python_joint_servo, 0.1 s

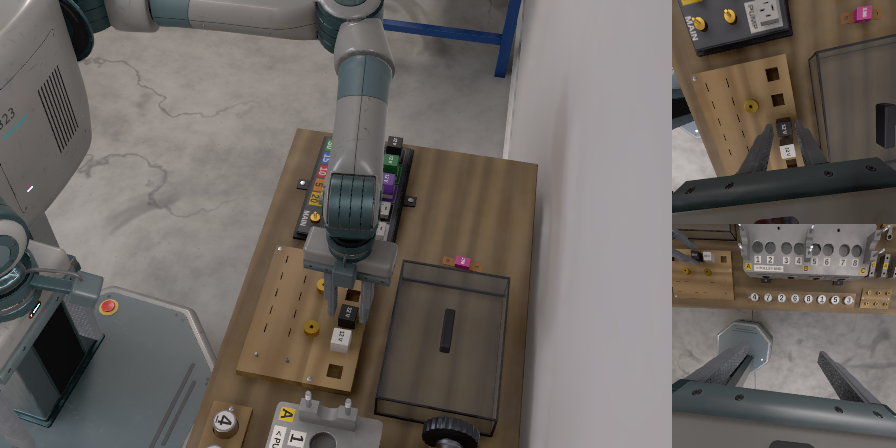R joints 126 70 -90 128 -58 108 -117, 382 -366 316, 0 0 -100, 0 -100 0, 128. L joints 90 15 -100 92 -90 81 -9, 600 1 32, 0 0 -100, 100 6 0, 41. Torso joints 672. Camera 798 -664 1085, -20 60 -77, 95 32 0
right.servo_j([2.199, 1.228, -1.565, 2.240, -1.016, 1.891, -2.036])
right.gripper.move(0.128)
left.servo_j([1.577, 0.261, -1.737, 1.610, -1.571, 1.408, -0.162])
left.gripper.move(0.041)
torso.move(0.672)

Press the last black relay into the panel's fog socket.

right.servo_j([2.199, 1.228, -1.565, 2.241, -1.016, 1.891, -2.036])
left.servo_j([1.576, 0.257, -1.760, 1.606, -1.572, 1.386, -0.154])
